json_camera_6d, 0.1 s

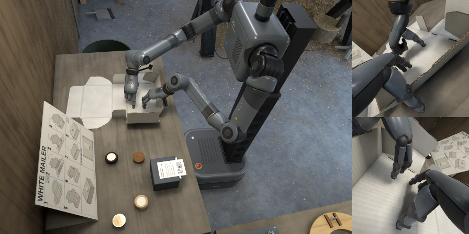R -229 -100 1429, -11 62 78, -10 77 -63, 67, tips 17 -12 122, 28 100 125, 6 44 75, -13 41 67. L -109 -74 1402, -11 60 79, 99 9 7, 95, tips 17 11 122, 28 -100 125, 6 -100 125, -17 -100 121. Base. Camera 1105, 10 -61 -79
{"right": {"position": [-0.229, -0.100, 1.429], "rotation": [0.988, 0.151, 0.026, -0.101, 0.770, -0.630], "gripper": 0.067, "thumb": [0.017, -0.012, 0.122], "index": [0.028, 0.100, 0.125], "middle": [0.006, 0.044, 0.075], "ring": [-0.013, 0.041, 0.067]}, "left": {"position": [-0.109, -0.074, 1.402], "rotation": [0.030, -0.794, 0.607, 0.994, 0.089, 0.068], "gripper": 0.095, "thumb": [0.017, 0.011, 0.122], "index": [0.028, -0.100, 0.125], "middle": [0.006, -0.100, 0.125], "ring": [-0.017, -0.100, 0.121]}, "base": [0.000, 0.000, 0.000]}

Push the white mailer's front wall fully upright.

{"right": {"position": [-0.230, -0.093, 1.443], "rotation": [0.989, 0.146, 0.021, -0.101, 0.778, -0.621], "gripper": 0.052, "thumb": [0.017, -0.006, 0.123], "index": [0.028, 0.088, 0.127], "middle": [0.006, 0.043, 0.075], "ring": [-0.013, 0.041, 0.066]}, "left": {"position": [-0.130, -0.063, 1.409], "rotation": [0.028, -0.792, 0.610, 0.995, 0.084, 0.063], "gripper": 0.088, "thumb": [0.017, 0.005, 0.124], "index": [0.028, -0.100, 0.125], "middle": [0.006, -0.100, 0.125], "ring": [-0.017, -0.099, 0.121]}, "base": [0.000, 0.000, 0.000]}
